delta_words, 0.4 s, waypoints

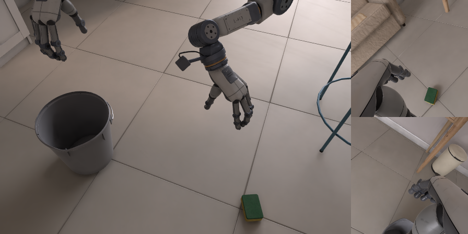R -256 409 568, 19 98 3, -36 10 -93, 85, tips 15 -3 124, 21 97 125, 4 97 125, -12 98 122, -28 98 106. L 124 590 483, -5 99 -10, -76 3 65, 92, tips 15 7 124, 21 -98 126, 4 -101 126, -13 -102 122, -28 -101 104. Camera 1079, -1 78 63, 100 1 0

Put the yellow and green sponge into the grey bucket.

R right 41 up 35 near 45 ccw 1 tipright 4t500500500i500499500m500500500r500500500 L right 83 down 37 near 28 tipnear 1 ccw 27 tipleft 2 close 1t500500500i500497499m500500500l500500500
